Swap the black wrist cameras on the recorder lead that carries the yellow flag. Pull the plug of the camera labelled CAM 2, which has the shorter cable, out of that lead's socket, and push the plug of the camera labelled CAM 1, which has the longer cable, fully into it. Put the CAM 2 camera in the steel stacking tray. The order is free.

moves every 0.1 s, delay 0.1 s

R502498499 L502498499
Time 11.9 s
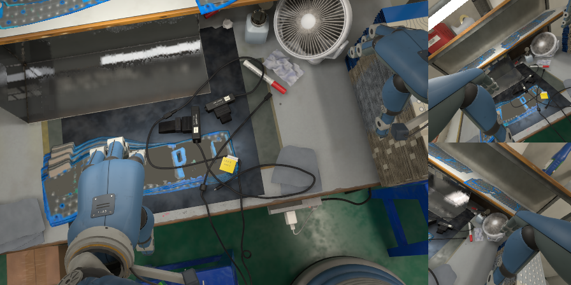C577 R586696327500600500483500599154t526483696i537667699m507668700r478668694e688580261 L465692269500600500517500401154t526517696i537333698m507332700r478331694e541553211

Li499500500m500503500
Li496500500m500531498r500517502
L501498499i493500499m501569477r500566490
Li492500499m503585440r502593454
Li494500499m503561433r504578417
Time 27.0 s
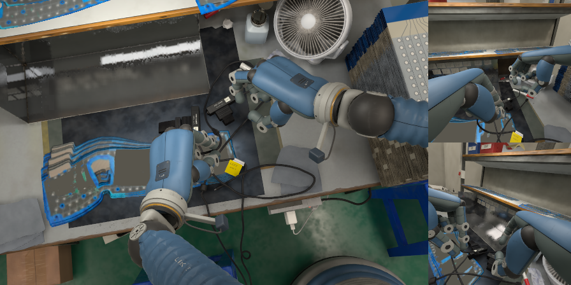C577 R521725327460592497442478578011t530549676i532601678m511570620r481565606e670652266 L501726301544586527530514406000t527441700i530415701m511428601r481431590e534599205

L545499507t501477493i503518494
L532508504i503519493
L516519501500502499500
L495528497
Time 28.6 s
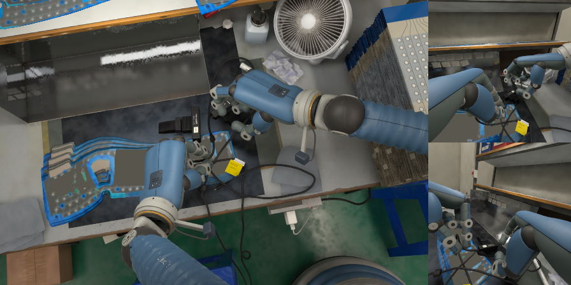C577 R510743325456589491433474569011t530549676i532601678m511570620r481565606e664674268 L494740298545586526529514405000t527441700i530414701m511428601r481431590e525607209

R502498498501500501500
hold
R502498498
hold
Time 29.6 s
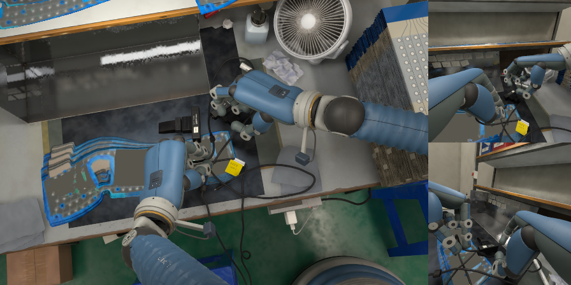C577 R510743325455589492433473569011t530549676i532601678m511570620r481565606e664674269 L494740298545586526529514405000t527441700i531415701m511428601r481431589e525607209

hold
R502497498
hold
R502497497t500498500i500502500
R502495494498500501500t500497500i500503500 L502493494
R501493490495500501500 L503488489
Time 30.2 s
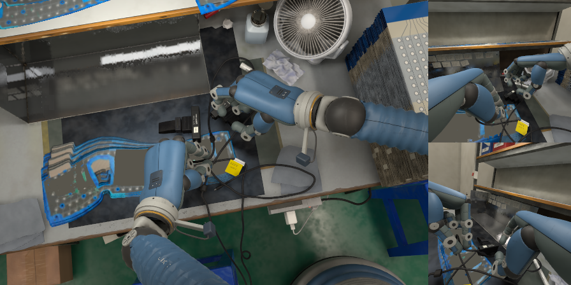C577 R511743324455589492433473569012t530548676i532602678m511570620r481565606e665673269 L494740298545586526529514405000t527441700i531415701m511428601r481431589e525607209

R500491486491501502500 L503483484
R499490484490501502500 L503482483t500485496i502511497
R499491484489501502500 L502483482t500483495i502513496r500500501
R498491485489500502500 L502484482t500481494i502514495
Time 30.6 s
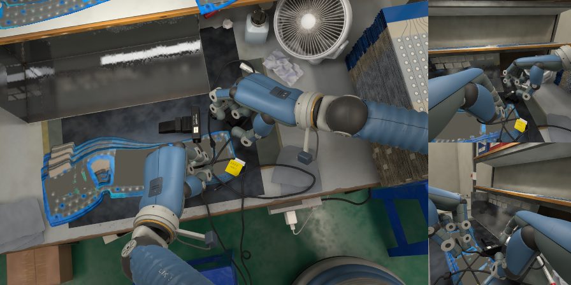C577 R510740320454587484434478572015t530546676i532604678m511570620r481565606e666674269 L495735293544586527529514405000t527442700i531416701m511428601r482431589e527603205

R498491485489500502500 L501485481t500479494i502515495
R498491485489500502500 L502485480t501478493i503518494
R498491484489501502500 L501487480t501477493i503520493
R498492485489501502500 L501488481
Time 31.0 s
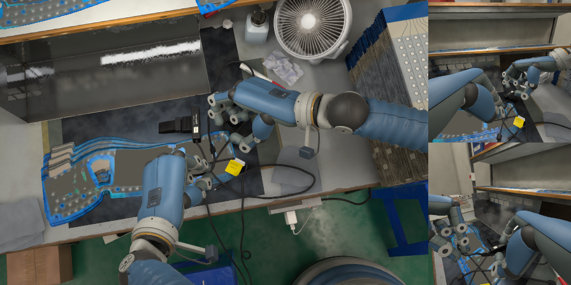C577 R509738315452583473435487575015t530546676i532604678m511570620r481565606e666677269 L495731287544586527529514405000t527441700i531415701m511428601r481431590e529599201

R498492486490501502500 L501491487
R498493488492500502500
R499495491495500502500 L501497497
Lt501481494i503516495r500500499
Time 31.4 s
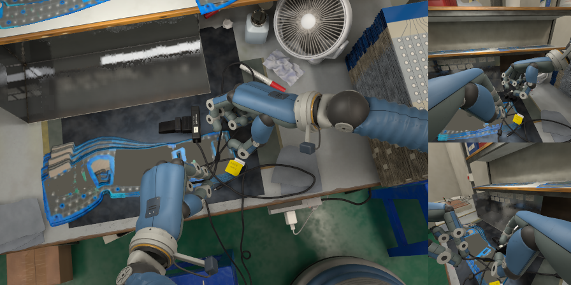C577 R507736310450578463435494576015t530546676i532604678m511570620r481565606e665680269 L495729283544586526529514405000t527441700i530415701m511428601r481431590e530597198

Lt500486496i502511497
R502497498
R502497498500500500500
hold
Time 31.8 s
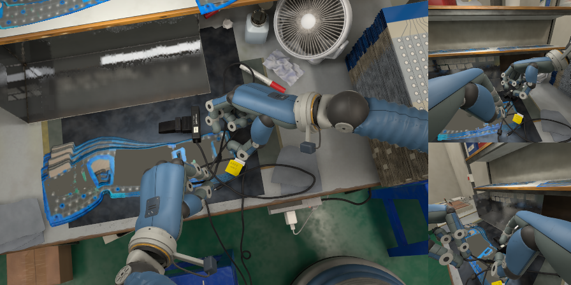C577 R507735310450578463436494576015t530546676i532604678m511570620r481565606e665680270 L495729283545586526529514405000t527442700i531416701m511428601r481431589e530597198

Re492501495
Re490496495
Re489490494
Re489488493
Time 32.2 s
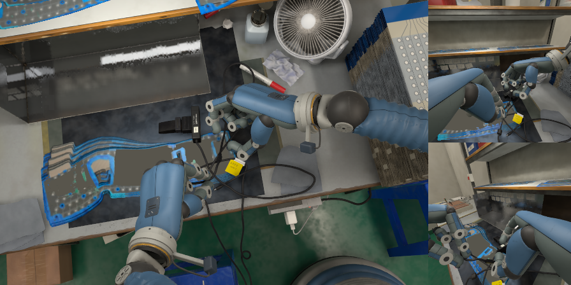C577 R507736310450578463435495576015t530546676i532604678m511570620r481565606e665678269 L495729283545586526529514405000t527442700i531416701m511428601r481431589e530597198

Re487489493
Re488489492
Re487490492
hold
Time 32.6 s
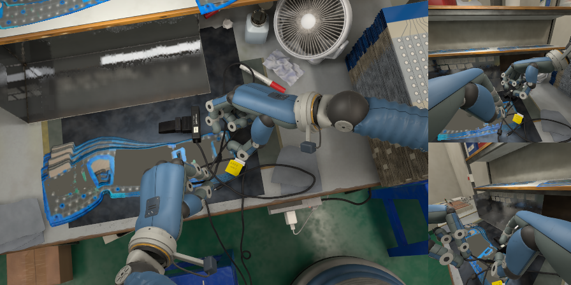C577 R507736310449578463435495576015t530546676i532604678m511570620r481565606e664672268 L495729283545586526529514405000t527442700i531416701m511428601r481431589e530597198

Re488499494
hold
R502498499
hold
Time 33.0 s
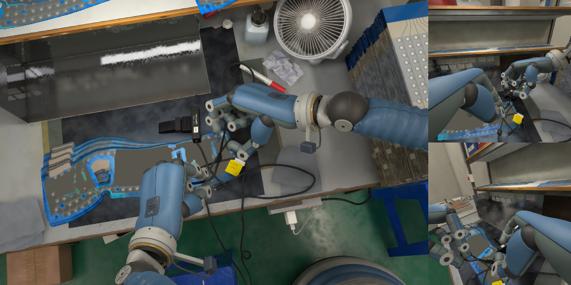C577 R507735310449578463435495576015t530546676i532604678m511570620r481565606e663668267 L495729283545586526529514405000t527442700i531416701m511428601r481431589e529597198

hold
hold
R505506493497502500500t500503500i500499500m500500499
R507514488495504501500t500505499i500497499m500500496r500500497e503514505
R507522484493505501500t500503500i500499500m500500499r500499500e503513504
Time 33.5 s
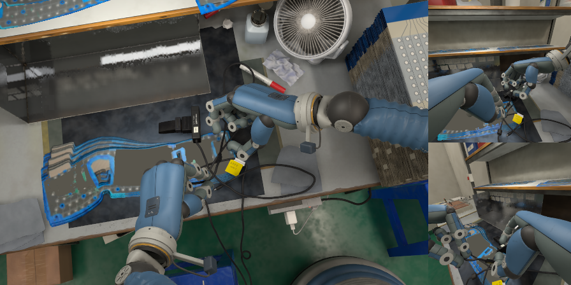C577 R508737308449577462437497577012t530548676i532603678m511570618r481565605e664667267 L495729283545586526529514405000t527442700i531416701m511428601r481431589e529597198

R505523484493505501500t500503499i500498499m500500498r500500498e500515503
R500520485m500500495r500500495
R496516487i500498499r500500495
R493513490t500501500m500500495r500500495
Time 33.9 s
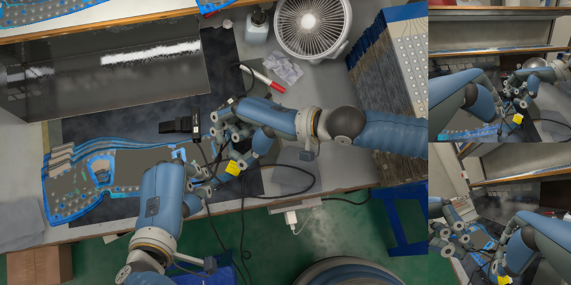C577 R508744304446574460440501580009t530551675i532602677m511570614r481565601e665668268 L495729283545586526529514405000t527442700i531416701m511428601r481431589e529597198

R492511491t500497501i500501501m500500504r500500506
R495507494m500500504
R498502496
Rm500500504
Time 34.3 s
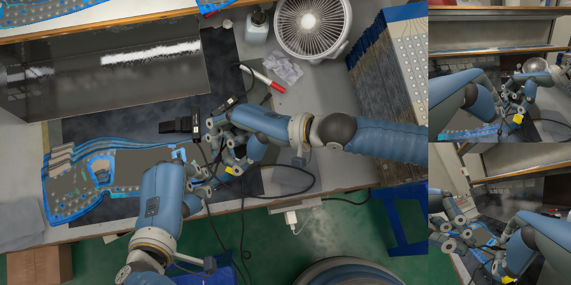C577 R505748302447574459440501580011t530549676i532602678m511570616r481565606e662671267 L495729283545586526529514405000t527442700i531416701m511428601r481431589e529597198

Rt500505500i500496500
Rt500506500
Ri500495500
Ri501495500
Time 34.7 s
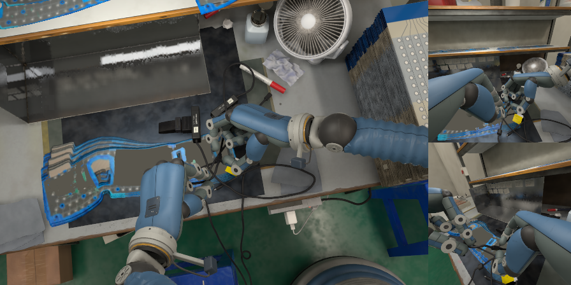C577 R505749302447574459440501580005t530553676i532599678m511570619r481565606e662671267 L495729283545586526529514405000t527442700i531416701m511428601r481431589e530597198

Ri501495500
Rt500501500i501495500
Rt499503500i500495500
Ri500495500
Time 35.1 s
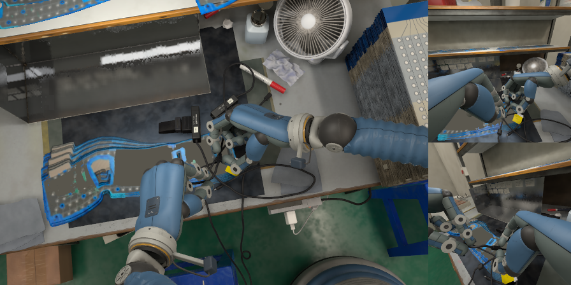C577 R505749302447574459440501580000t530556676i533592678m511570619r481565606e662671267 L495729283545586526529514405000t527442700i531416701m511428601r481431589e529597198

Rt500504500i500495500
Rt500504500i500495500
Rt500500499i500499499
Rt501501498i501498498m500500497r500500497
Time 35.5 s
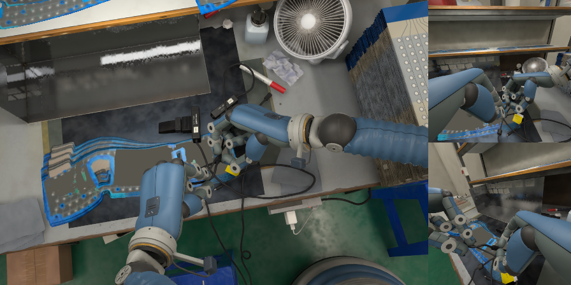C577 R505749302447574459440501580000t529558676i533589679m511570619r481565606e662671267 L495729283545586526529514405000t527442700i531416701m511428601r481431589e529597198

Rm500499495r500500495
Rt501503499i501497499m500499495
Ri500497499m500500495r500500495
Rm500500495r500500495
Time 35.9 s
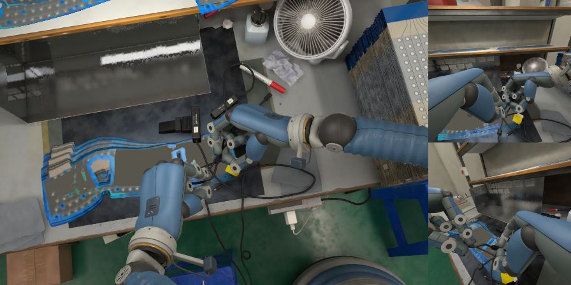C577 R505749302447574459440501580000t530559675i534588678m511569614r481565601e662671267 L495729283545586526529514405000t527442700i531416701m511428601r481431589e529597198

Rm500500495
Rm500500495r500501496
Rm500500496r500501497
R502497498t500501500i500499500m500500499r500500499
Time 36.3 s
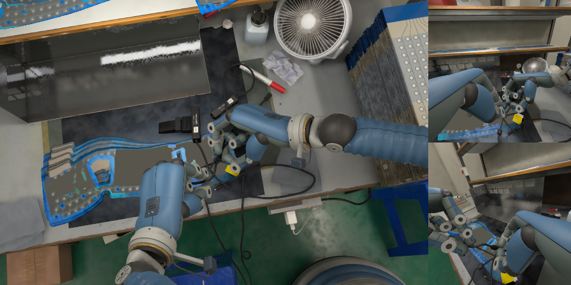C577 R505749302447574459440501580000t530559675i533588678m511570608r481566596e662671267 L495729283545586526529514405000t527442700i531416701m511428601r481431589e529597198

R503496497t500500499i501500500m500500503r500499502
Rt500498500i500502500
R502498499t500497500i499503500
R501501502t500496500i499504499
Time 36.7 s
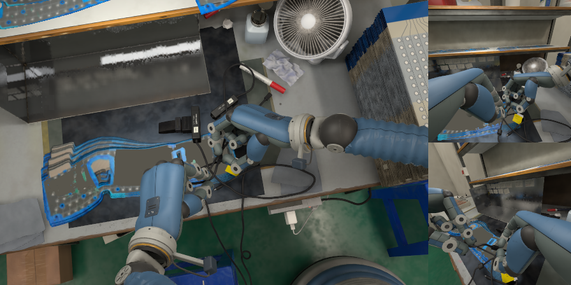C577 R506748301447574459440501580000t529557675i533589679m511569610r481565597e662670267 L495729283545586526529514405000t527442700i531416701m511428601r481431589e529597198

R501503503
R501503502t500499500i499504500m500500503r500500503
Rr500500506
Rm500502505r500500507
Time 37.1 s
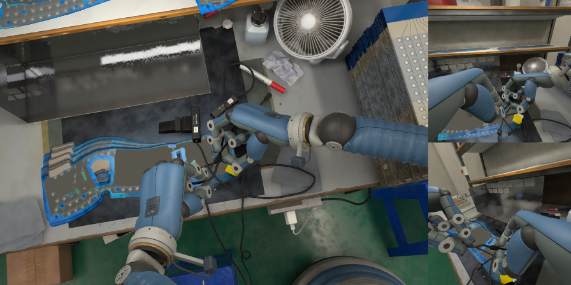C577 R506750303447574459440501580002t529554675i532594678m511569612r481565599e662672267 L495729283545586526529514405000t527442700i531416701m511428601r481431589e529597198

Rt500501501m500500504r500500505
Rt500505501i500496500m499500506r500500504
hold
Rt500505500i500495500
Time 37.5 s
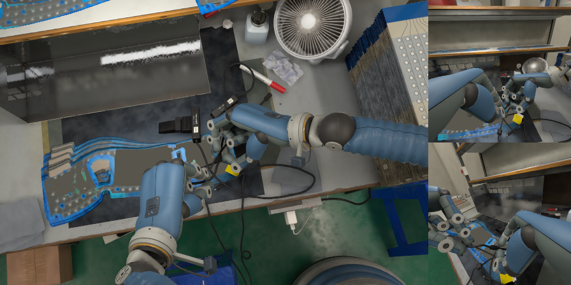C577 R506750303447574459440501580000t529557676i532593679m511569618r481565606e662673267 L495729283545586526529514405000t527442700i531416701m511428601r481431589e529597198

Rt500504500i500495500
hold
Rt500499500i500499500
Rt501501498i501497498m500500499r500500498
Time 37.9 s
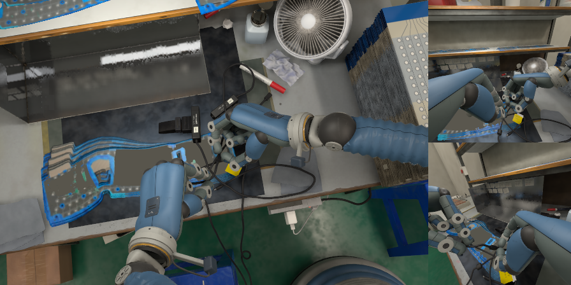C577 R506750303447574459440501580000t529561676i533589679m510569619r481565607e662673267 L495729283545586526529514405000t527442700i531416701m511428601r481431589e529597198

Rt501503498i501496498m500500496r500500495
Rt501504498i501495498m501499495
Rt500505499m501500495r500500495
Ri500496498m500500495r500500495
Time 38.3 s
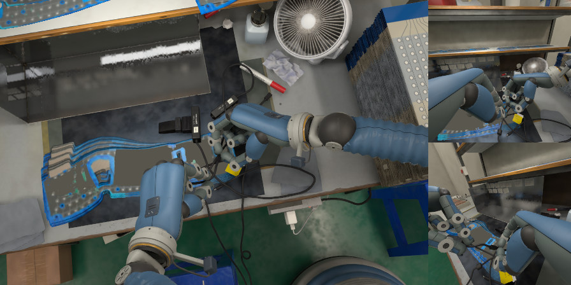C577 R506750303447574459440501580000t530561676i534587678m511569615r481565602e662673267 L495729283545586526529514405000t527442700i531416701m511428601r481431589e529597198

Rt501506498i501495498m500500495
Rt501504498i501496498m500500495r500501496
Rm500500495r500501496
Rm500500495r500501496
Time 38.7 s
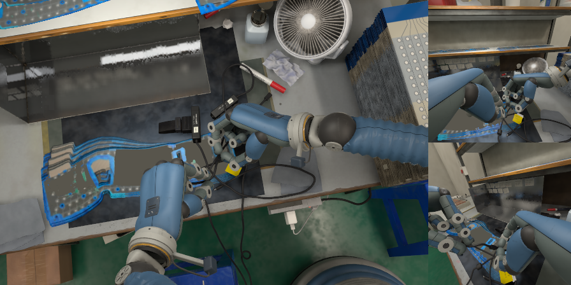C577 R505750303447574459440501580000t530561676i534587678m511569607r481566595e662673267 L495729283545586526529514405000t527442700i531416701m511428601r481431589e529597198

Rm500501496r500501496
hold
Rm500502497r500502498
hold
Rr500502498
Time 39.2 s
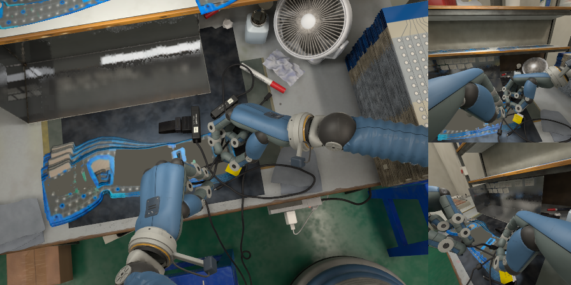C577 R506750303447574459440501580000t530561676i534587678m511572601r481569590e662673267 L495729283545586526529514405000t527442700i531416701m511428601r481431589e529597198

hold
hold
hold
hold
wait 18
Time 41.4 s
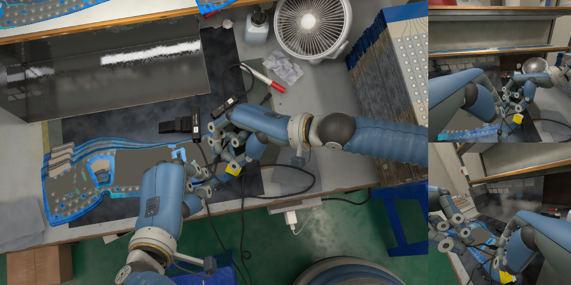C577 R506750303447574459440501580000t530561676i534587678m511572601r481569590e662673267 L495729283545586526529514405000t527442700i531415701m511428601r481431589e529597198

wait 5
R502496499 L501500500501499500500
R503495500501501498500 L500502501501497501500
R504493503502501496500 L498505505502494501500
R505492506503501493500 L495508509503492502500
R505491510504502491500t501505498i501495498 L492511514505489502500
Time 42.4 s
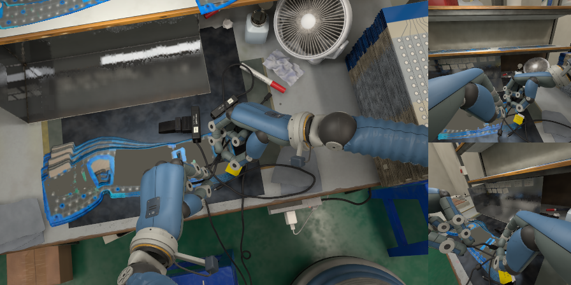C577 R506749303448575460441502581000t530561676i534587678m511572601r481569590e662671267 L494730284544586528531515406000t527441700i531415701m511428601r481431589e529597198

R505491513504502489500t501506497i501494497 L490514517505487503500
R504491514505502488500t501507497i501493497 L490515519506486503500t500484495i502512496r500500501
R505491514505502488500t501508496i501492496 L490515518505485503500t500482495i502514496
R505491513505502489500t501509496i501491496 L491514517505486503500t500480494i502516495
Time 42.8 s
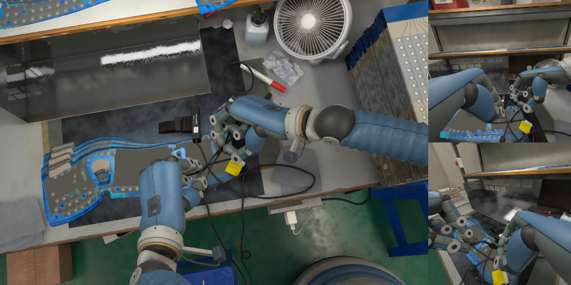C577 R508748308456582464443505582000t530562676i534587678m511572601r481569590e657667263 L490734290537585538543520412000t528441700i531415701m511428601r481431590e528599201

R504492511505502490500i502491495 L492512514504488503500t500478493i502517494
R504493507504501493500t501510496 L494509511503491502500t501478493i504520493
R503495504503501495500i502491495 L496506508503494502500t501477493i504521493
L499503504502496501500
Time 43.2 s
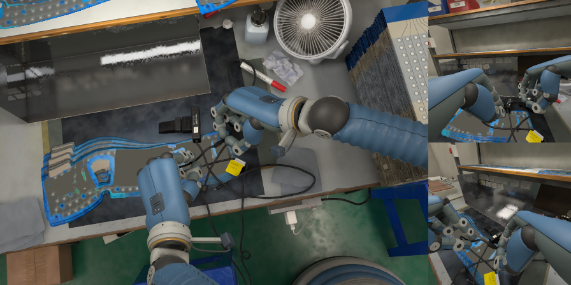C577 R509746313465588468445508583000t530562676i534587678m511572601r481569590e650666259 L487739296529583547555526420000t527440699i530413701m511428601r481431590e529603207

R502497499 L501500502
hold
Lt500480494i502519494
Lt500482494i502517494r500500499
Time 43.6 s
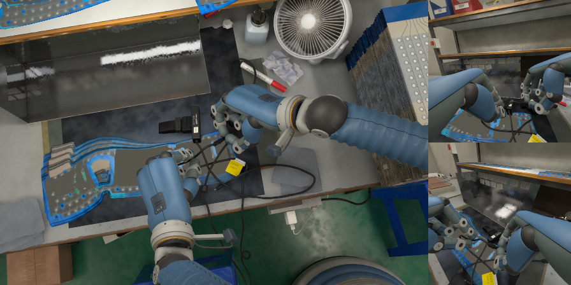C577 R510746314467589470446508584000t530562676i534587678m511572601r481569590e649666258 L486740297527583549557528423000t528440700i531414701m511428601r481431590e530604209

Lt499486496i501512496m500499499
hold
hold
hold
Lm500501501
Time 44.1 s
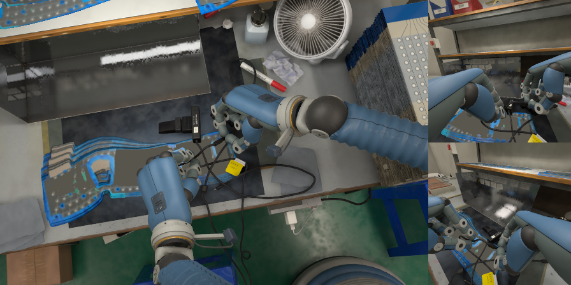C577 R510746314467590470446508584000t530562676i534587678m511572601r481569590e649666258 L486740297527583549557527423000t527441700i530415701m511427600r482431589e530604209

R503496497t502512494i502488494 L502498498t500487496i502508497m500501503r500501502
R503495496t502513494 L504498498t499497498i499495501m500501508r500502508
L512495502499499501500t499506498i498488500m500501509r500503512
Ri502487493 L521493509498497502500t499508498i498485499m500502513r500500511
R503498498498499502500 L530490515496495503500t499509499i498484498m500501512r500501509e545495518
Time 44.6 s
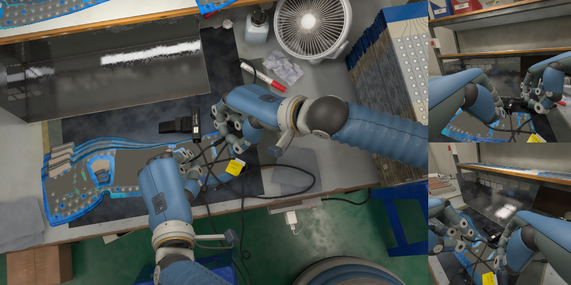C577 R510745313467589470446508584000t529562676i533587678m511572601r481569590e649665258 L487740297527583549557527423000t527442699i530412702m511429608r482434597e531604209

R504497499497499504500 L535489518495494503500t500505500i499492499m500500504r500502506e555495519
R504497500496499506500 L533490516495495503500i500498500m499500503r500502503
R503496500496499506500 L527491513496496503500
R502497499 L516494507
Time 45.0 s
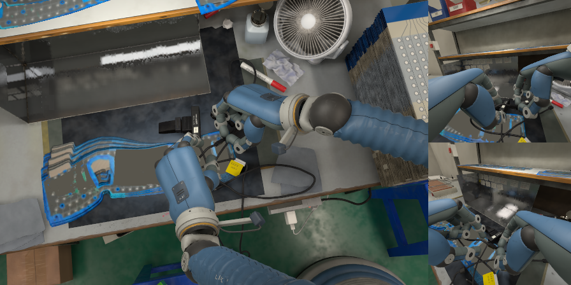C577 R510745313465588467445509583000t529562676i533587678m511572601r481569590e651666259 L497738302522586547561525425010t526451698i529399700m511430617r482435607e548600213

L508496503499499501500
R501498498500500501500
L501498499
hold
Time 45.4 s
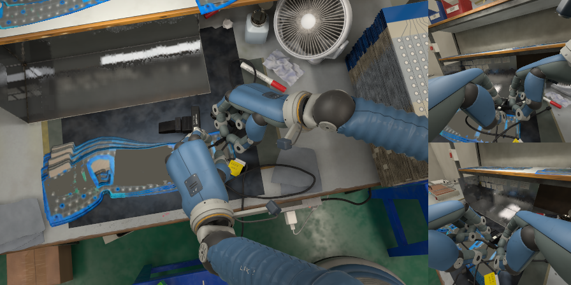C577 R510744313462586465444509582000t529562676i533587678m511572601r481569590e652668261 L500737304519587545563525426010t526451698i529399700m510430619r482435606e555600214

hold
hold
hold
R502498498 L504498500499500502500
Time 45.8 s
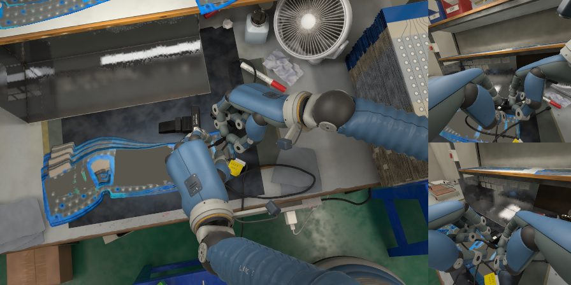C577 R510744313462585465444509582000t529562676i533587678m511572601r481569590e653668261 L500737304519587545562525426010t526451698i529399700m510430619r482435606e555600214

L506499502498501503500
L509499504497501504500
L508499505496501504500
L507498505496501504500
